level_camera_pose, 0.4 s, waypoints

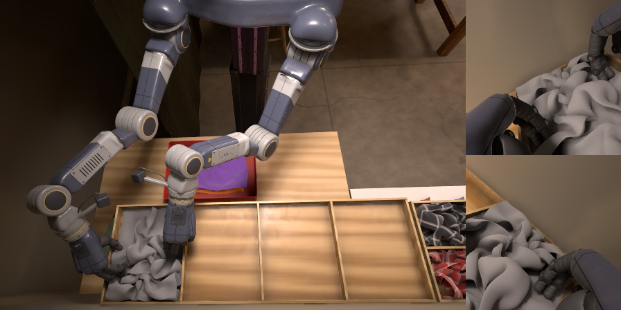R -345 731 40, 18 98 0, 29 -6 -96, 31, tips 15 24 124, 24 70 125, 6 70 125, -9 40 66, -21 39 59. L -204 729 91, -22 96 -15, -1 15 99, 22, tips 15 -28 124, 24 -65 125, 6 -65 125, -10 -40 66, -22 -39 60. Base. Camera 1134, -5 91 41, 100 6 0
R414683260518598500529494404031t500500500i500500500m500500500r500500500l500500500 L449682273478596485499515599022t500500500i500500500m500500500r500500500l500500500 B500500500

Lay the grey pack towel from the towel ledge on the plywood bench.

R414683260518598500529495404021t500505500i500496500m500495500 L449682273478596485499515599012t500495500i500503500m500505500
